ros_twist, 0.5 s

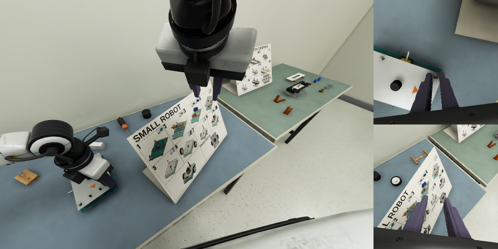R 415 -123 1202, 50 -29 -82, -51 -86 -1, 36. L 364 225 910, 0 0 -100, -51 -86 0, 16. Base. Camera 149 -16 1375, 68 -14 -72, -20 -98 0

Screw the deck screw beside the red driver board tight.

right_twist: {linear: {x: 0.000, y: 0.000, z: 0.000}, angular: {x: 0.00, y: 0.00, z: 0.00}}
right_gripper: {position: 0.036}
left_twist: {linear: {x: 0.000, y: 0.000, z: -0.001}, angular: {x: 0.00, y: 0.00, z: 2.13}}
left_gripper: {position: 0.016}
cmd_vel: {linear: {x: 0.000, y: 0.000}, angular: {z: 0.000}}
